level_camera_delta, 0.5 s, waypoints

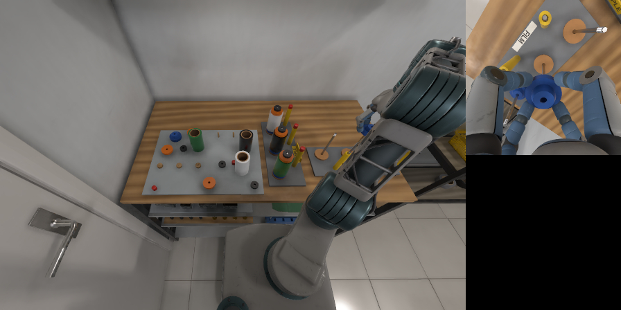R 515 506 474, 0 100 0, 3 0 100, 50, tips 0 -35 157, 35 0 157, 0 34 157, -34 0 157. Base. Head 2 55. Camera 686, 0 82 57, 100 0 0

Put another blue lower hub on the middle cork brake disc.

R500560500500500500485t500511497i481500493m500481493r518500493 B500500500
